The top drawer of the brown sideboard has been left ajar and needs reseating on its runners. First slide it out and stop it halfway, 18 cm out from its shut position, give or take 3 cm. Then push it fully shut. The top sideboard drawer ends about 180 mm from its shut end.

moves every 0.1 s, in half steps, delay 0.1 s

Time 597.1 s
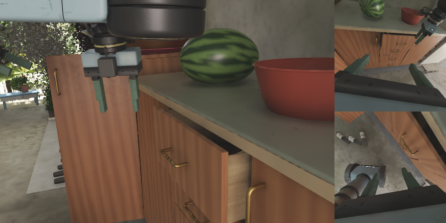C516 R469549402507599509599494488062e494499329 L398523441588548505505501400110e281509466

R514598507472494462500e495580580
R520592505475490455489
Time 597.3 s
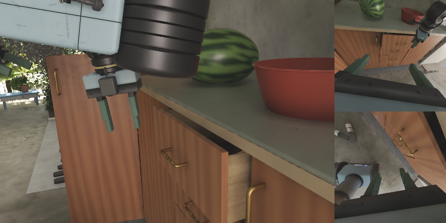C516 R470560402520598498598480492052e494508337 L398523441588548505505501400110e281509466

R523576507480488449500
R526562510484484446493e482546565
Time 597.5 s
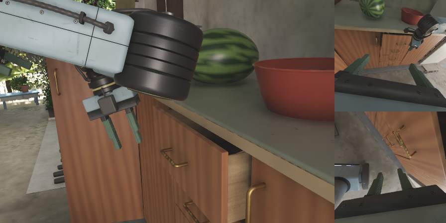C516 R473568403538592492593462498041e492515344 L398523441588548505505501400110e281510466

R531544515489480444500e490516564
R533528518495478445500e495496562
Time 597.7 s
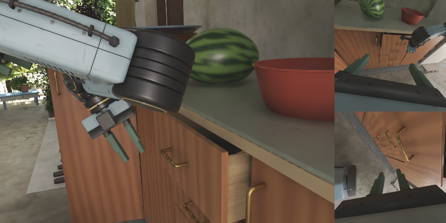C516 R476574405556582491583444506033e491518351 L398523441588548505505501400110e281509466

R533514524502476445500e495492557
R532502531505474447500e495484557
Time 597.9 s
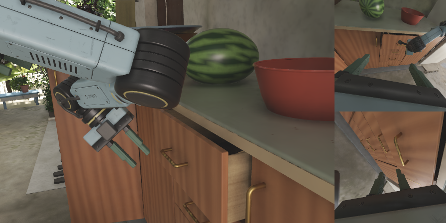C516 R479576407572569497569429513033e490517358 L398523441588548505505501400110e281510466

R525496527505476456500e496480551
R518494522506482469500e496480540
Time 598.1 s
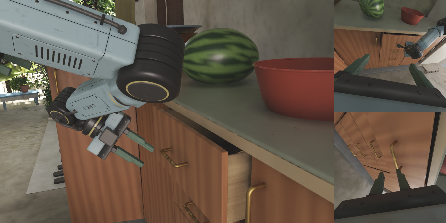C516 R482575410583556506554418517033e489515364 L398523441588548505505501400110e281509466

R509494513504488482500e498484528
R505496504e499492511
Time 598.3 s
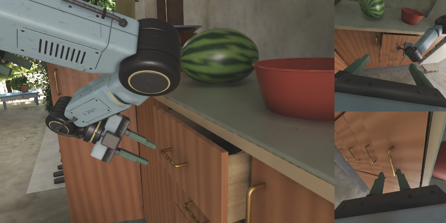C516 R483574412587549511547413518033e489513367 L398523441588548505505501400110e281509466

R500500500
hold
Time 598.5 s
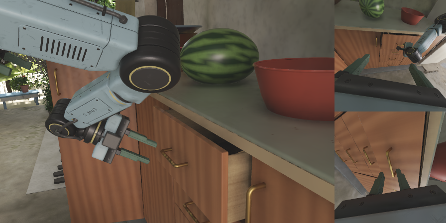C516 R483574412587549511546413518033e489513367 L398523441588548505505501400110e281509466

hold
R512506503
R529512509e504482506
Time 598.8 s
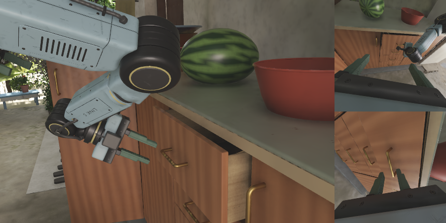C516 R484574412587549511547413518033e489513367 L398523441588548505505501400110e281509466

R541518511e505476509
R545520513e506476507
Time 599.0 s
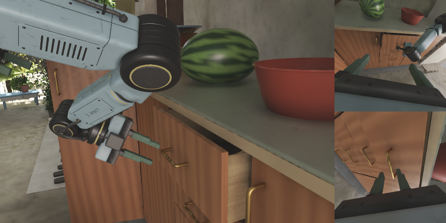C516 R487576413587549511546413518033e490510368 L398523441588548505505501400110e281510466

R540520508e503486504
R531516506
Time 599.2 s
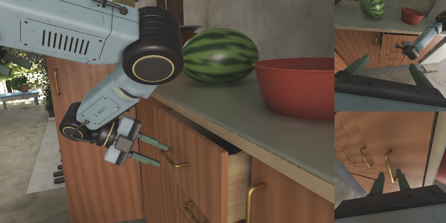C516 R492578415587549511546413518033e490508368 L398523441588548505505501400110e281510466

R519510502
hold
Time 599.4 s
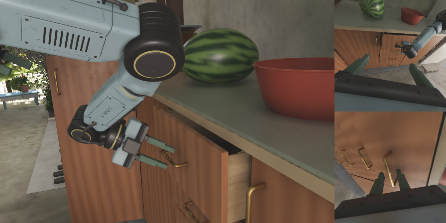C516 R495580415587549511547413518033e490508368 L398523441588548505505501400110e281510466

hold
R500500500500500500466
